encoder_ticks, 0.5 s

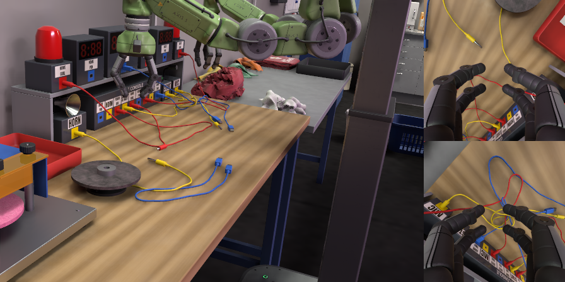R joints 2 -20 90 44 118 150 -26, 489 -209 163, 0 0 -100, -79 61 0, 26, tips 18 -22 146, 18 21 147, -18 21 146, -18 -21 146. L joints 30 -18 90 44 113 157 -67, 438 399 180, 0 0 -100, 87 50 0, 27, tips 19 22 147, 18 -21 146, -18 -21 146, -18 21 146. Torso joints 761. Base. Camera -148 1423 461, 32 -89 -32, -93 -37 9
2068,1820,3072,2548,3393,3755,1751,26,18,-22,146,18,21,147,-18,21,146,-18,-21,146,2384,1839,3074,2554,3329,3831,1283,27,19,22,147,18,-21,146,-18,-21,146,-18,21,146,761,0,0,2048

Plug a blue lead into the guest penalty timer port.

1961,1665,3110,2612,3475,3647,1450,26,18,-22,146,18,21,147,-18,22,146,-18,-21,146,2384,1839,3075,2552,3331,3828,1287,27,19,22,146,18,-22,147,-18,-21,146,-18,21,146,761,0,0,2048
